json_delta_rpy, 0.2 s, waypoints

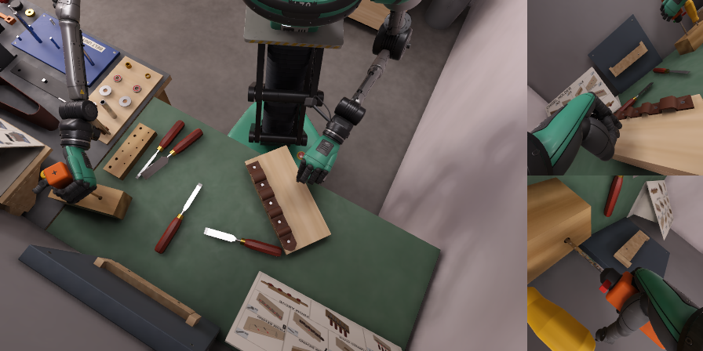R 571 -532 1017, 81 -57 -13, 54 82 -22, 22, tips 17 -9 123, 14 29 90, 5 26 82, -8 24 80, -18 28 83. L 434 41 918, 43 -26 -87, -74 45 -50, 0, tips 21 -44 81, 18 -48 124, 6 -44 74, -10 -40 66, -22 -39 60. Base. Camera 718 -75 1732, -33 2 -94, -6 100 4

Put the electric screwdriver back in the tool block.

{"right": {"position": {"x": -0.2, "y": 0.9, "z": -26.5}, "rotation": {"roll": 0.2, "pitch": 0.4, "yaw": 0.1}, "grip": 0.09, "thumb": {"thumb_x": -2.3, "thumb_y": 9.6, "thumb_z": 2.2}, "index": {"index_x": -4.8, "index_y": -6.5, "index_z": -13.4}, "middle": {"middle_x": 0.6, "middle_y": -1.2, "middle_z": -7.5}, "ring": {"ring_x": -0.1, "ring_y": -0.8, "ring_z": -10.4}, "little": {"little_x": 4.4, "little_y": -3.0, "little_z": -5.9}}, "left": {"position": {"x": -0.1, "y": 0.2, "z": -0.1}, "thumb": {"thumb_x": 0.0, "thumb_y": -0.1, "thumb_z": 0.1}, "index": {"index_x": -0.8, "index_y": -0.3, "index_z": -0.2}, "ring": {"ring_x": 0.2, "ring_y": 0.3, "ring_z": 0.3}, "little": {"little_x": 0.2, "little_y": -0.2, "little_z": 0.4}}}
